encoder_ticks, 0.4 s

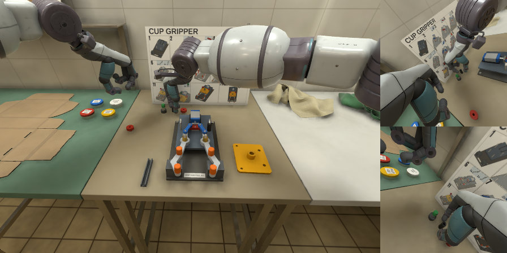R joints 134 21 -101 83 73 -55 46, 896 85 25, 0 0 -100, 91 42 0, 12, tips 21 35 153, 23 81 155, 8 54 93. L joints -24 126 64 99 98 -49 14, 823 247 124, 0 0 -100, -87 50 0, 8, tips 24 -38 133, 26 -78 136, 8 -54 93. Torso joints 278. Base. Camera 266 2 391, 80 2 -60, 2 -100 0
3578,2285,902,2992,2877,1425,2568,12,21,35,153,23,81,155,8,54,93,1769,3479,2773,3174,3161,1485,2203,8,24,-38,133,26,-78,136,8,-54,93,278,0,0,2048

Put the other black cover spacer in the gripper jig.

3578,2286,902,2993,2877,1425,2568,2,21,40,153,24,72,155,8,54,92,1769,3479,2773,3174,3161,1485,2203,7,24,-38,134,26,-78,135,8,-54,93,278,0,0,2048
